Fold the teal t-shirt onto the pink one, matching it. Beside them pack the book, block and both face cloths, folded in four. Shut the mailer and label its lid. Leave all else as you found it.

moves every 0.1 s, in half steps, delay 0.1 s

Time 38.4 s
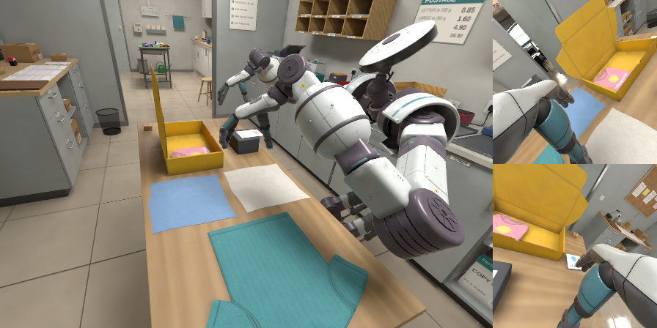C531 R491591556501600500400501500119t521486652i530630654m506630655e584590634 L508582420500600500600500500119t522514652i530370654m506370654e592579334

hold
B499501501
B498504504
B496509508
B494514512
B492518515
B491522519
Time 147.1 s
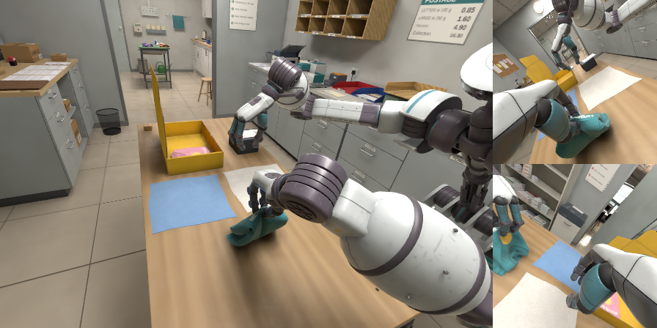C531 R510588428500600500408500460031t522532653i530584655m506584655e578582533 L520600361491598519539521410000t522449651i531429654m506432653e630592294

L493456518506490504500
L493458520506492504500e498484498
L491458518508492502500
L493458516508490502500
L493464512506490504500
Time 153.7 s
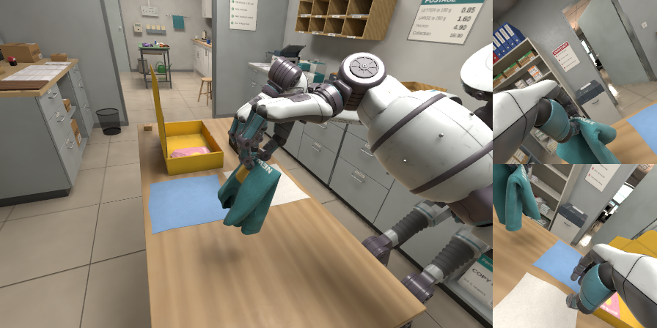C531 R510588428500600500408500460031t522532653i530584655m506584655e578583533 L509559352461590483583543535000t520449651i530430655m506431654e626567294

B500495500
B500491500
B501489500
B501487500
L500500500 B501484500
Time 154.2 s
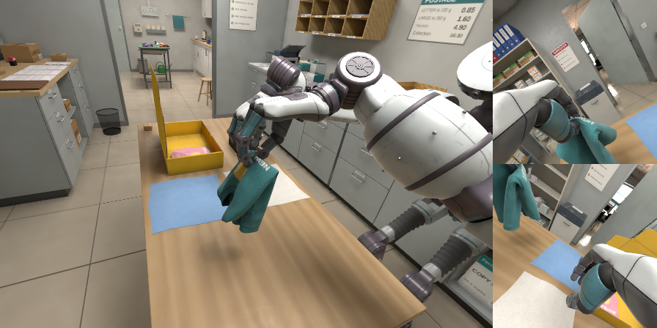C531 R509588431500600500408500460031t522532653i530584655m506584655e577582536 L508559355461590483583543535000t520449651i530430655m506431654e625567297

B501482500
B501480500
B501478500
B501475500
B501473500
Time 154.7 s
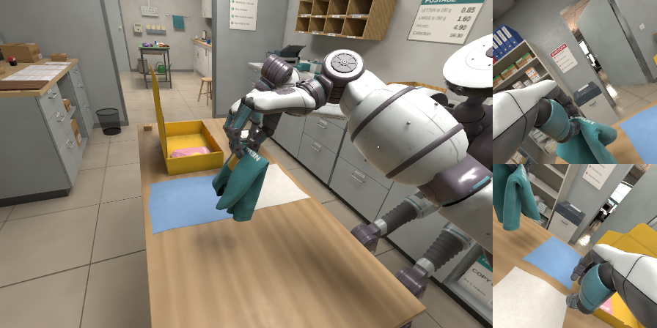C531 R505588439500600500408500460031t522532653i530584655m506584655e573582545 L504559363461590483583543535000t520449651i530430655m506431654e621567306

B501471500
B501470500
B501468500
B501466500
B502465500
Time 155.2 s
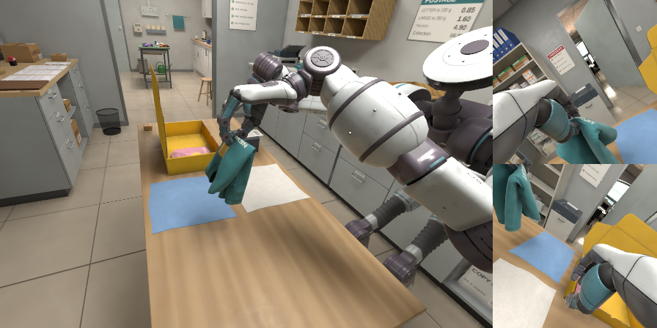C531 R497588455500600500408500460031t522532653i530584655m506584655e566583560 L496559379461590483583543535000t520449651i530430655m506431654e614567321

B502464500
B502463500
B502462500
B502461500
B501461500
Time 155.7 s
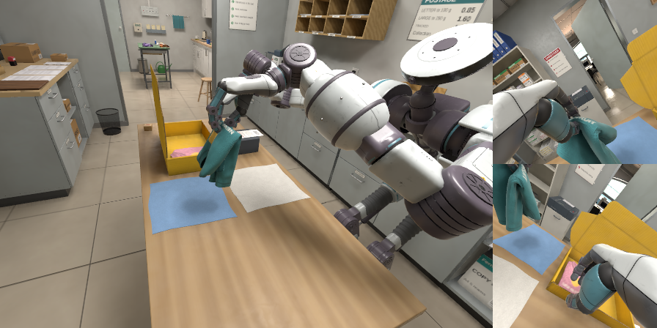C531 R489588473500600500408500460031t522532653i530584655m506584655e557583577 L488559397461590483583543535000t520449651i530430655m506431654e605567339

B501460500
B502460500
B502460500
B502460500
B502460500
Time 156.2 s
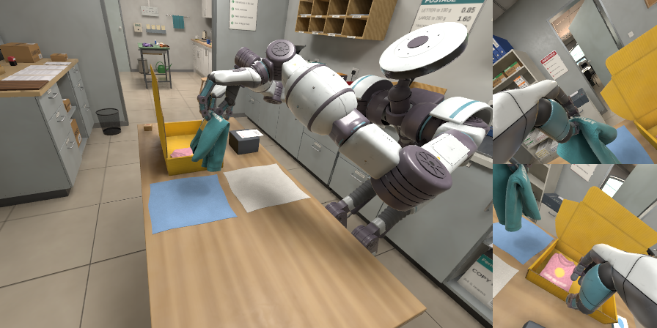C531 R480587490500600500408500460031t522532653i530584655m506584655e548582597 L479559414461590483583543535000t520449651i530430655m506431654e596567358

B502461500
B501462500
B501462500
B502463500
B502465500
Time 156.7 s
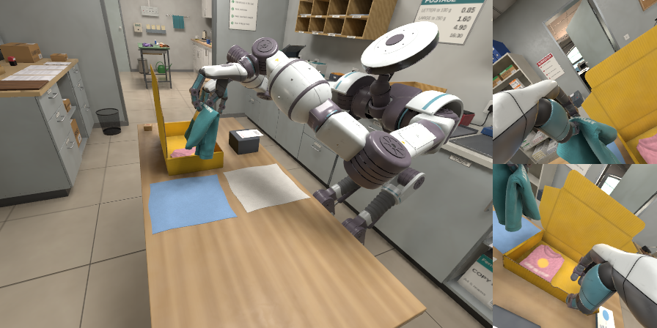C531 R471588510500600500408500460031t522532653i530584655m506584655e539583616 L470559434461590483583543535000t520449651i530430655m506431654e587567378

B502466500
B501467500
B501469500
B501471500
B501473500
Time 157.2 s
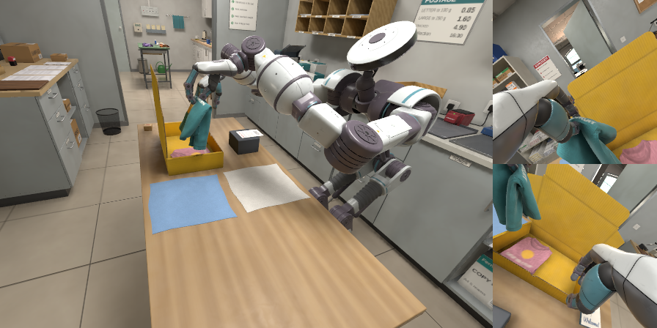C531 R462588528500600500408500460031t522532653i530584655m506584655e531583633 L461559452461590483583543535000t520449651i530430655m506431654e579567394

B501474500
B501476500
B501479500
B501481500
B501484500
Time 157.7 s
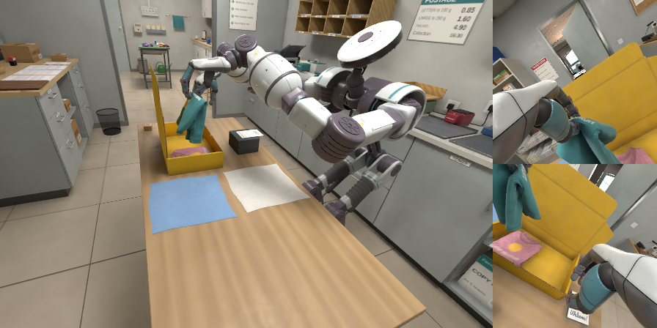C531 R456588541500600500408500460031t522532653i530584655m506584655e525583645 L455559465461590483583543535000t520449651i530430655m506431654e573567406

B501486500
B501489500
B500491500
B500493500
hold
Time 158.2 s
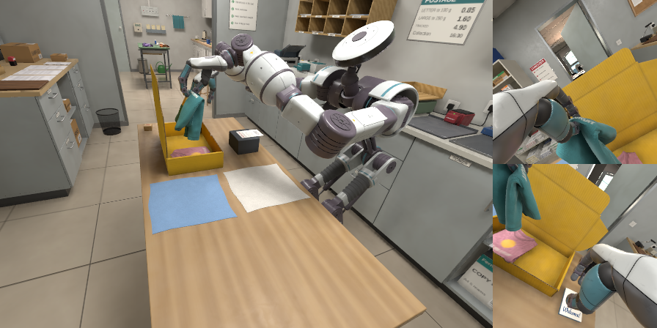C531 R453588546500600500408500460031t522532653i530584655m506584655e522583652 L452559471461590483583543535000t520449651i530430655m506431654e570567413

hold
hold
hold
hold
hold
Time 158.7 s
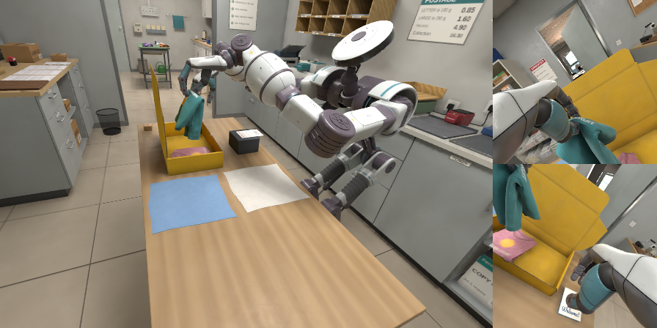C531 R453588547500600500408500460031t522532653i530584655m506584655e522583652 L452559471461590483583543535000t520449651i530430655m506431654e570567413

hold
hold
hold
hold
hold
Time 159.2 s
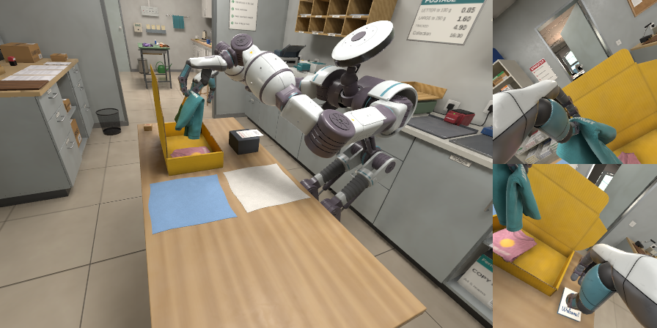C531 R453588547500600500408500460031t522532653i530584655m506584655e522583652 L452559472461590483583543535000t520449651i530430655m506431654e570567414

hold
hold
hold
hold
hold
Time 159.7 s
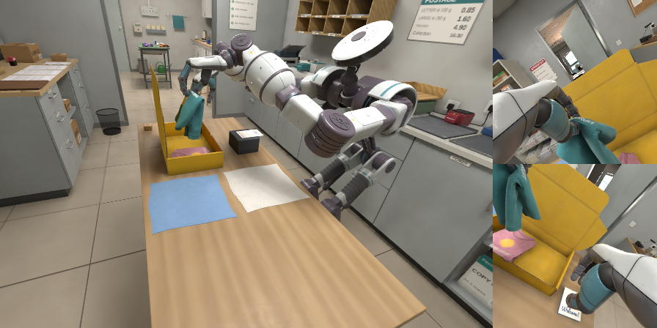C531 R453588548500600500408500460031t522532653i530584655m506584655e522583652 L452559472461590483583543535000t520449651i530430655m506431654e570567414

hold
hold
hold
hold
hold
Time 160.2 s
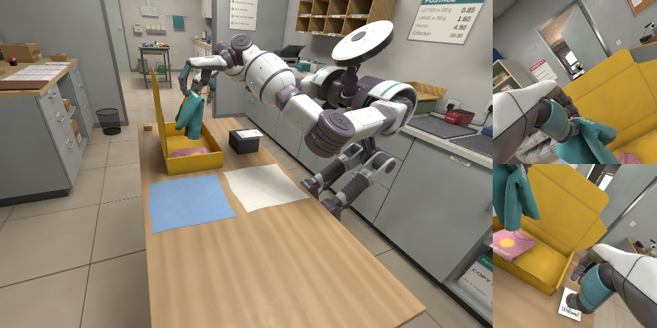C531 R453588548500600500408500460031t522532653i530584655m506584655e522583652 L452559472461590483583543535000t520449651i530430655m506431654e570567414

hold
hold
hold
hold
hold
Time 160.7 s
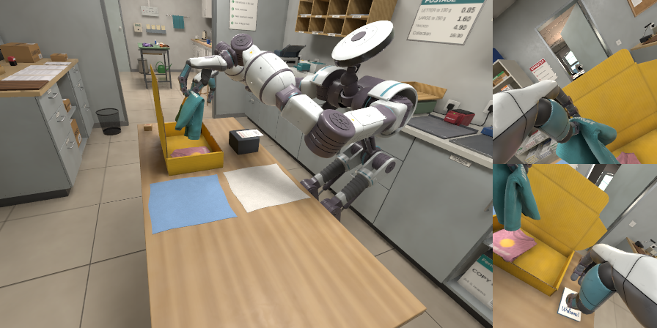C531 R453588548500600500408500460031t522532653i530584655m506584655e522583652 L452559472461590483583543535000t520449651i530430655m506431654e570567414

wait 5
L498500500
L488508495498500504500
L476516493498500508500
L473520490497500510500
L473520490495500510500
L474520493495500510500
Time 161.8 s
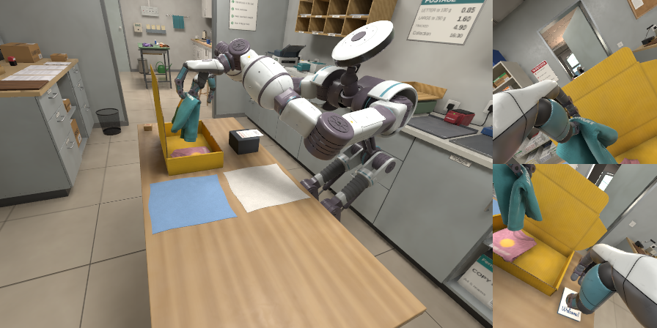C531 R453588548500600500408500460031t522532653i530584655m506584655e522583652 L449561470458589482582546535000t520449651i530430655m506431654e570569414

L476520493495500512500
L478522493495500510500
L480524491498500508500e502512498
L480524493498500508500
L480524493498500508500
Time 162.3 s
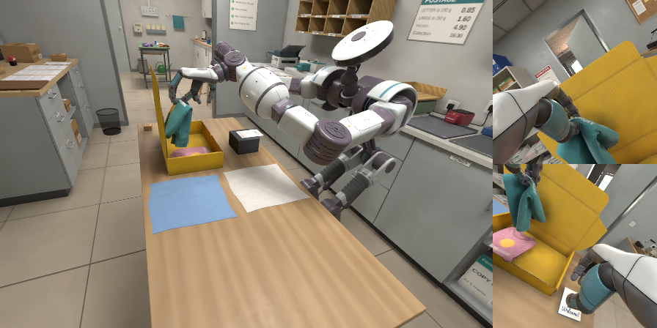C531 R453588548500600500408500460031t522532653i530584655m506584655e522582652 L441567468450584478577554533000t520449651i530430655m506431654e570574414

L482524493498500506500
L482524493498500506500
L484526495498500508500
L486526495498500508500
L492516496
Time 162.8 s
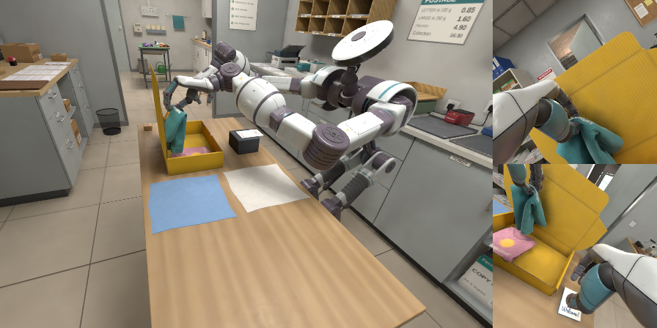C531 R453588548500600500408500460031t522532653i530584655m506584655e522582652 L436574466445580477574560532000t520449651i530430655m506431654e570579414

hold
hold
hold
hold
hold
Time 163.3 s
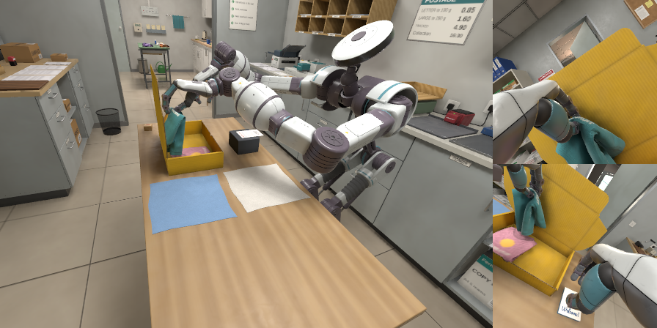C531 R453588548500600500408500460031t522532653i530584655m506584655e522582652 L435575466443579476572561531000t520449651i530430655m506431654e570581414

hold
hold
hold
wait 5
L500514500
L500526502e504508496
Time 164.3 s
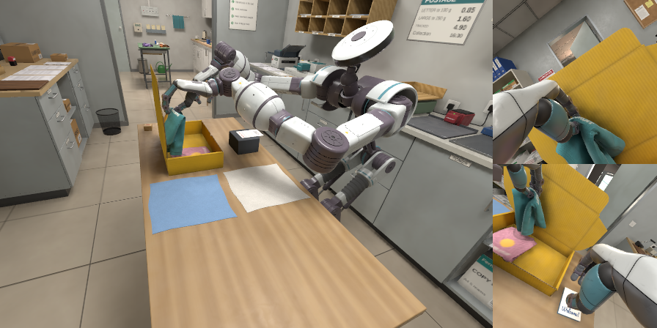C531 R453588548500600500408500460031t522532653i530584655m506584655e522582652 L435576466443579476573561531000t520449651i530430655m506431654e570581414

L502530502
L504524500
L508522502500500498500
L512516505500500496500
L520512509502500496500
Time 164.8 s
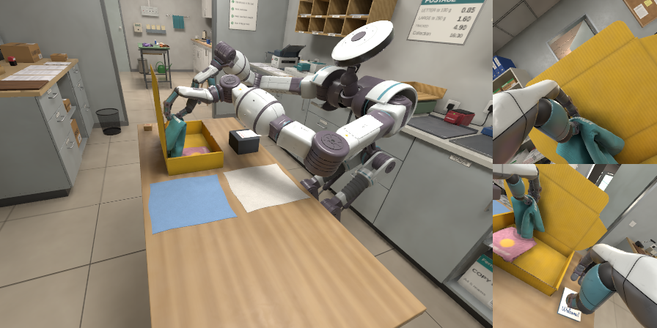C531 R453588547500600500408500460031t522532653i530584655m506584655e522583652 L436582466444579476573561531000t520449651i530430655m506431654e571584413

L525510511502500496500
L525512511502500496500
L525512511502500494500e506500492
L523514511502500494500e504496494
L522512509502500492500
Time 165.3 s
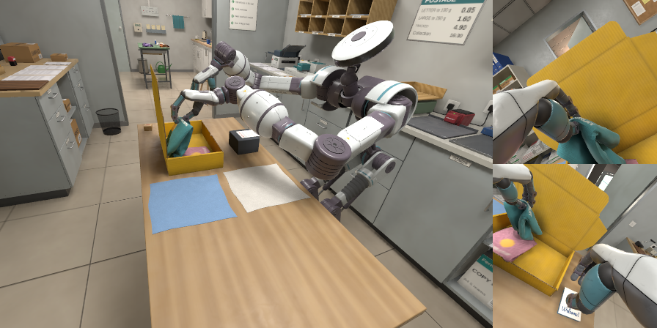C531 R453588548500600500408500460031t522532653i530584655m506584655e522583652 L442586469447582478575558532000t520449651i530430655m506431654e573586412

L520514509502500492500
L520514509502500492500
L520516509502500492500
L520516509504500492500
L520516509504500492500
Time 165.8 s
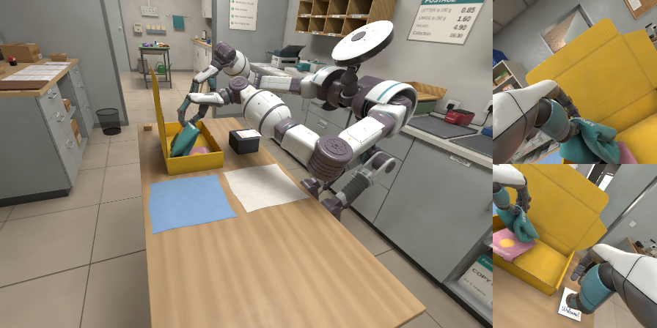C531 R453588548500600500408500460031t522532653i530584655m506584655e522582652 L448590472452585480579552533000t520449651i530430655m506431654e574587411

L518518509503500490500
L516518507503500488500
L516518507505500488500
L516520507507500488500
L516522507507500486500e498498502
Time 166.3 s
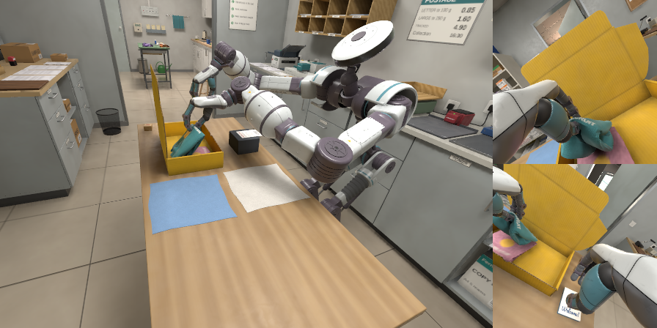C531 R453588548500600500408500460031t522532653i530584655m506584655e522582652 L453594474459590482583544535000t520449651i530430655m506431654e574588411

L516522507505498486500
L516520507505498486500
L514524507507500486500
L512522505507500488500
L508514502502500492500
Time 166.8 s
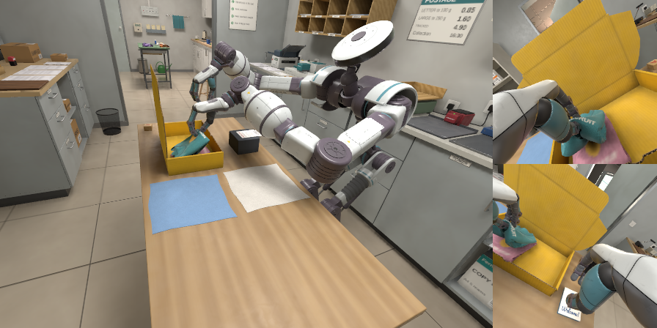C531 R453588548500600500408500460031t522532653i530584655m506584655e522582652 L458601476471595488587531537000t520449651i530430655m506431654e574589411

hold
hold
hold
hold
hold
L502510502502500494500
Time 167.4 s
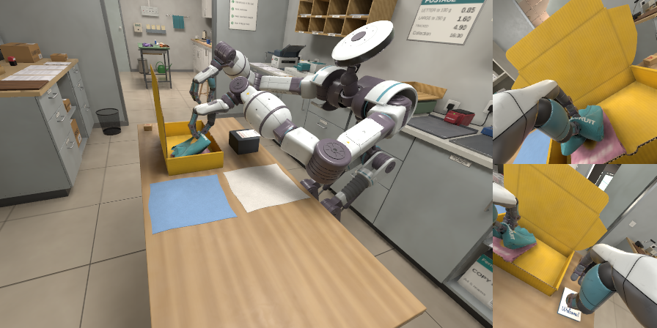C531 R453588548500600500408500460031t522532653i530584655m506584655e522582652 L459603476475596489588528538000t520449651i530430655m506431654e574590412

L504522504505500490500
L504526504505500488500
L504524502505500488500e498502502
L502524502507500488500e498502502
L502524500505500490500e498506504
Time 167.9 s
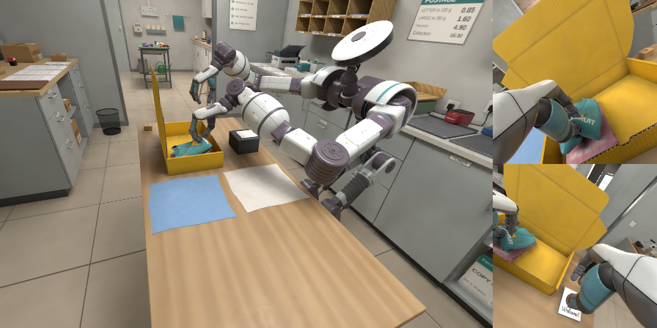C531 R453588548500600500408500460031t522532653i530584655m506584655e521583652 L461609477483598493590518539000t520449651i530430655m506431654e573591413

L502524500505500490500e498506506
L500524500505500490500
L500524500504500492500
L500524500504500492500
L498524500505500490500
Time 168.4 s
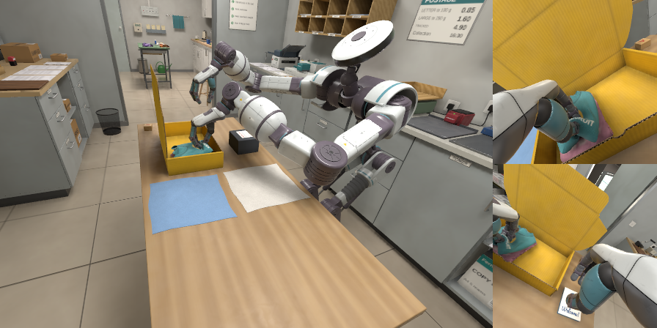C531 R453588548500600500408500460031t522532653i530584655m506584655e522582652 L461615478492600497592509539000t520449651i530430655m506432653e573593414

L498522500502500492500
L500514500
L500506500500500498500
hold
hold
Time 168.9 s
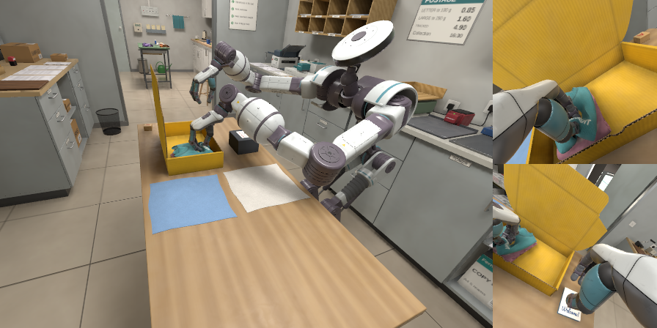C531 R453587548500600500408500460031t522532653i530584655m506584655e522582652 L461618477497600498592504539000t520449651i530430655m506432653e572595415

hold
L500486500498500504500
L500466500497500510500
L500454500495500512500e500478492
L498452498495500512500e498476494
L496452498495500512500e498476494
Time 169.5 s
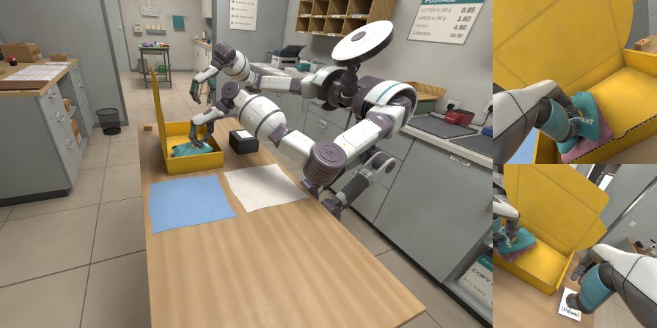C531 R453588547500600500408500460031t522532653i530584655m506584655e522583652 L461612477491600496592510539000t520449651i530430655m506432653e572592414

L492454498495500510500
L486450493495500510500
L480450491496500508500i499516494
L475450489498500506500
L471450488498500508500
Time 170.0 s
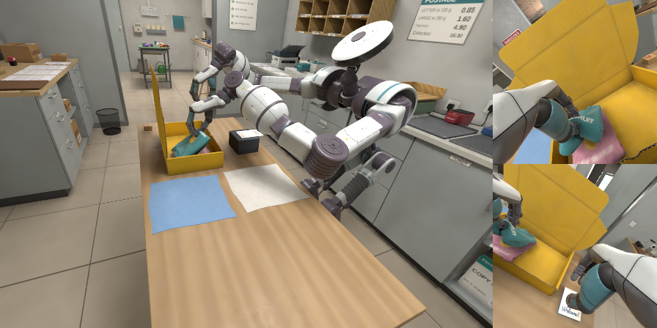C531 R453588547500600500408500460031t522532653i530584655m506584655e521583652 L457599476482598492590520538000t520449651i531430655m506432653e571586414

L475452491498500508500m500506498e492472506
L482452493496500508500e494472504
L492450498e494472504
L500452502m501506497e494474504
L504450504e494472504
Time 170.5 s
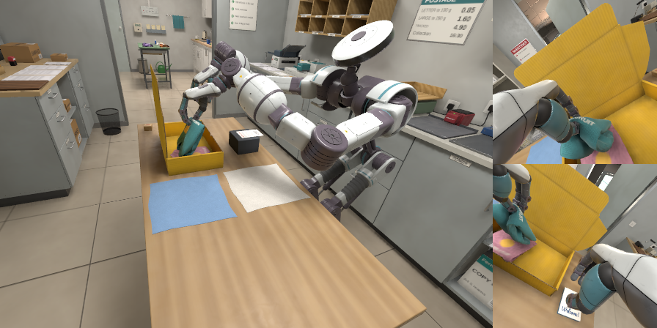C531 R453588548500600500408500460031t522532653i530584655m506584655e522582652 L452586473476597490589526538000t520449651i531430655m505432654e569579415

L506454506e494474506
L505454510e496474504
L507456510
L509462513
L509464515
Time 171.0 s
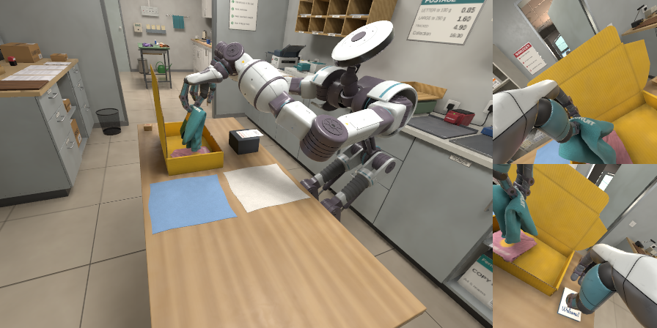C531 R453588547500600500408500460031t522532653i530584655m506584655e521583652 L453574475476597490589526538000t521449651i531430655m506432654e567572417

L513470517502500498500
L517472517502500496500
L523474521502500494500
L530476528502500494500
L536478532502500494500e496480508
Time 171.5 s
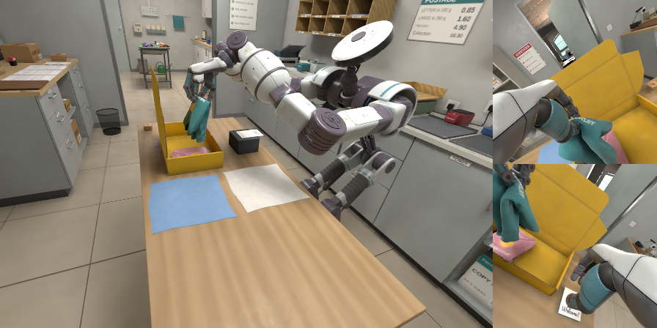C531 R453588547500600500408500460031t522532653i530584655m506584655e521583652 L456566479478597491589524538000t521450651i531430655m506432654e565567419

L540480536502500494500
L546484539502500494500
L546488537502500494500
L527492522
L508498506500500496500
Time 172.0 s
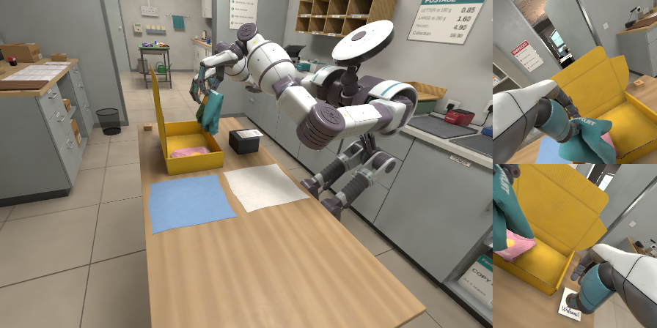C531 R453588548500600500408500460031t522532653i530584655m506584655e522582652 L468561489482598493590519538000t521450651i531430655m506432654e564564421

L500500500
hold
hold
hold
hold
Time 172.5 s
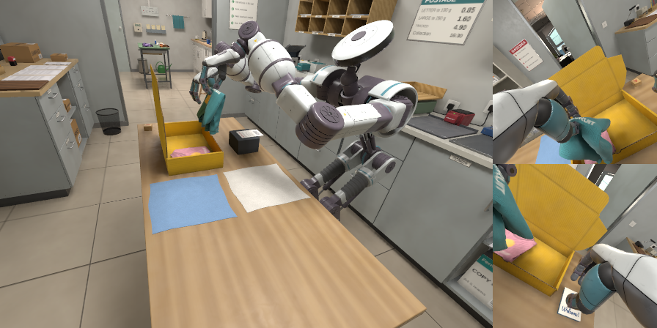C531 R453588548500600500408500460031t522532653i530584655m506584655e522582652 L470560491484599493591517539000t521450651i531430655m506432654e564564422

hold
hold
B499497500
B496491500
B494485500
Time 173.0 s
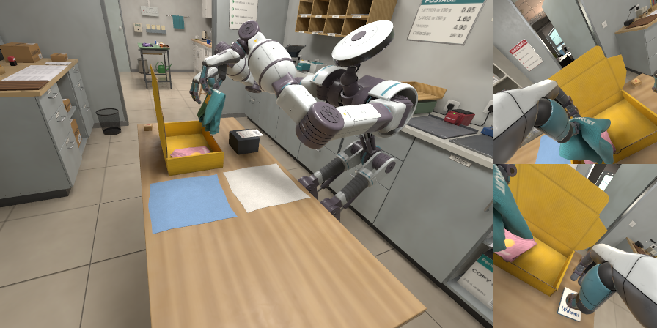C531 R453588548500600500408500460031t522532653i530584655m506584655e522582653 L470560491484599493591517539000t521450651i531430655m506432654e563564422

B491479500
B489474500
B488471501
B487468501
B486466501
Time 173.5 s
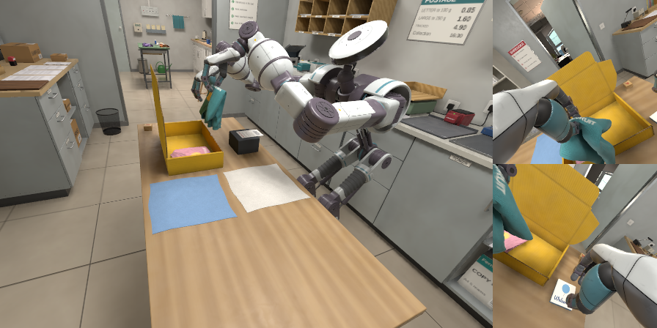C531 R453588559500600500408500460031t522532653i530584655m506584655e521582665 L470560502484599493591517539000t521450651i531430655m506432654e564564435

B485464500
B485464500
B486466500
B487468501
B488471501
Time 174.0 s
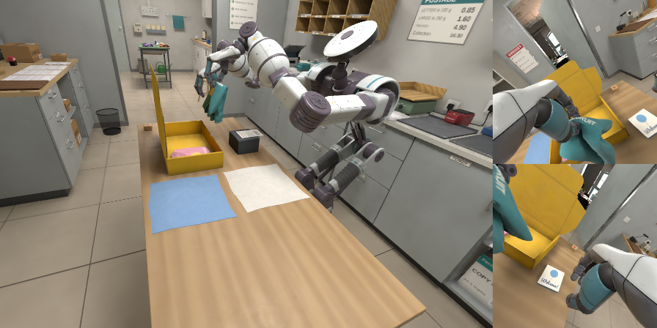C531 R453588581500600500408500460031t522532653i530584655m506584655e521582686 L470560524484599493591517539000t521450651i531430655m506432654e564564455

B490475501
B492479500
B494484500
B496490500
hold
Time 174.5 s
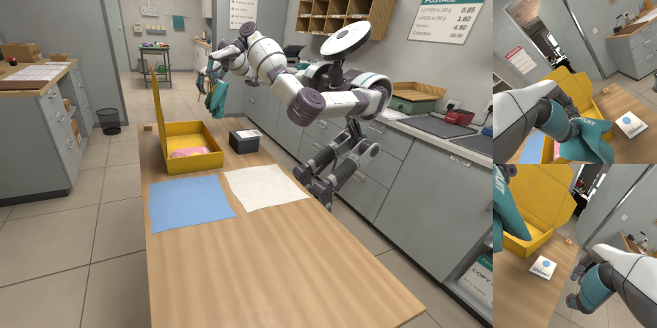C531 R452588595500600500408500460031t522532653i530584655m506584655e520582699 L470560538484599493590517539000t521450651i531430655m506432654e563564469

hold
hold
hold
hold
hold
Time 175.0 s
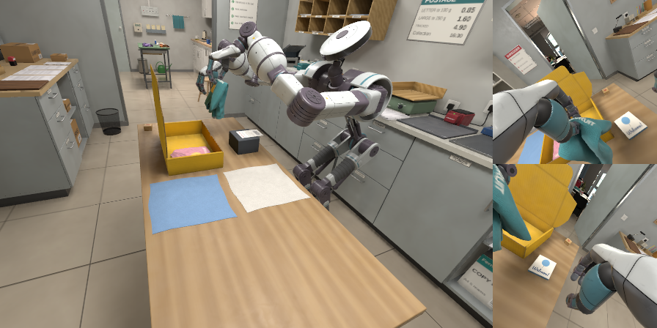C531 R452588595500600500408500460031t522532653i530584655m506584655e520582700 L470560538484599493590517539000t521450651i531430655m506432654e564564470

hold
hold
hold
hold
hold
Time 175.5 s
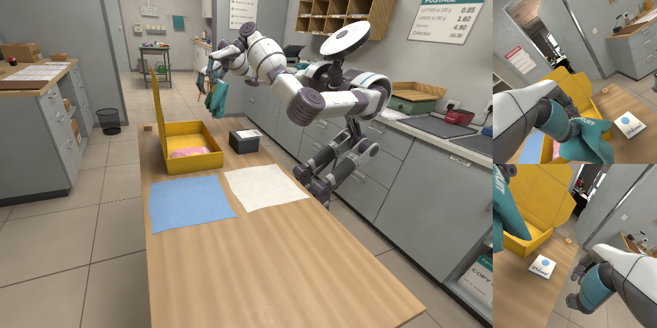C531 R452588595500600500408500460031t522532653i530584655m506584655e520582700 L470560538484599493591517539000t521450651i531430655m506432654e563564470

hold
hold
hold
hold
hold
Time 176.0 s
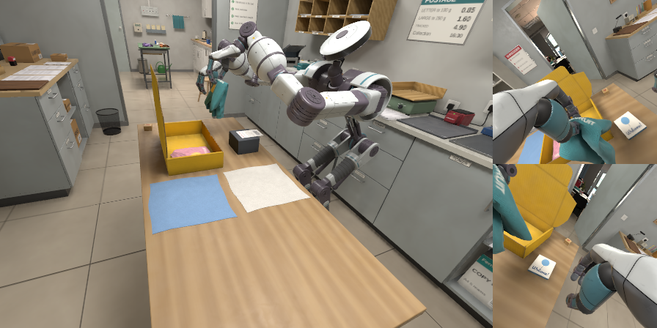C531 R452588595500600500408500460031t522532653i530584655m506584655e520582700 L470560538484599493591517539000t521450651i531430655m506432654e563564470

hold
hold
hold
hold
hold
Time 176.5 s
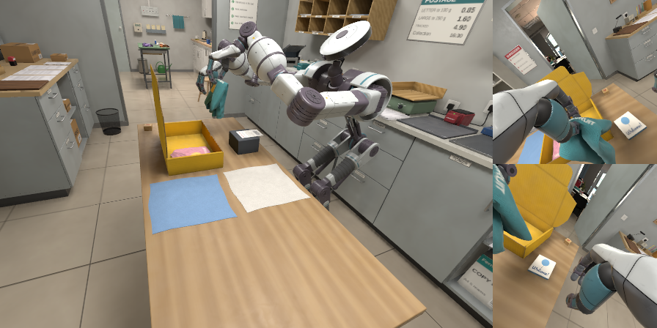C531 R452588595500600500408500460031t522532653i530584655m506584655e520582700 L470560538484599493591517539000t521450651i531430655m506432654e563564470

hold
hold
hold
hold
L500518500
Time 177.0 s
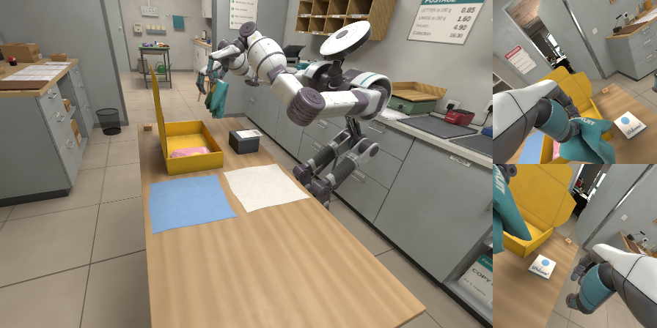C531 R452588595500600500408500460031t522532653i530584655m506584655e520582700 L470560538484599493591517539000t521450651i531430655m506432654e563564470

L500538500
L498546500
L498542500
L500540500
L500540500
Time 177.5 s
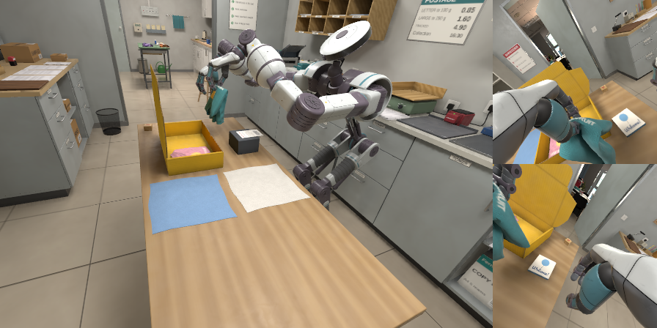C531 R452588595500600500408500460031t522532653i530584655m506584655e520582700 L469568538484599493591517539000t521450651i531430655m506432654e564569469

L498538500e506518492
L498536502500500502500
L496536500498500504500
L492536498498500506500
L488532495498500508500
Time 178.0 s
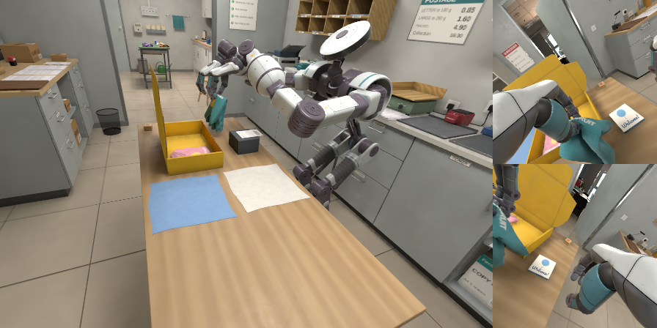C531 R452588595500600500408500460031t522532653i530584655m506584655e520582700 L469579538483598493590519539000t521450651i531430655m506432654e566576467

L490530497495500510500
L500526500496500508500
L512520505498500506500
L520516509498500506500
L525516513498500506500e509508490
